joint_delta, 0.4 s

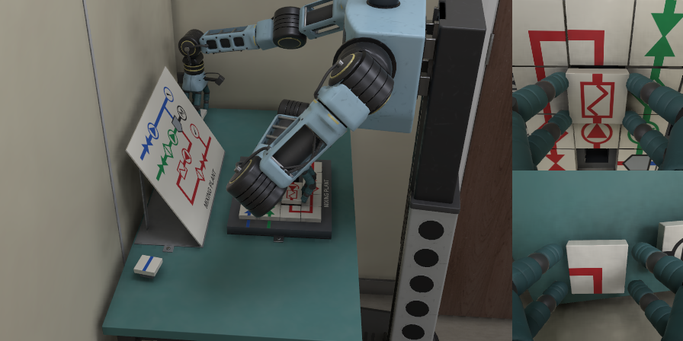R joints 55 22 -37 29 -137 78 87, 590 -363 817, 0 0 -100, 2 100 0, 54, tips 18 -35 131, 19 35 131, -19 35 131, -19 -35 131. L joints 43 25 -94 123 -139 93 105, 228 23 835, 0 0 -100, 99 13 0, 43, tips 19 29 130, 19 -30 131, -19 -30 131, -19 29 131. Torso joints 765. Base. Camera 21 1350 1808, 18 -81 -56, -98 -21 -1

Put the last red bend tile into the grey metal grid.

R500497499493499494499499i500499500m500499499r500500500 L498502498497496495498485t500486496i500525492m500524493r500477493 B500500500
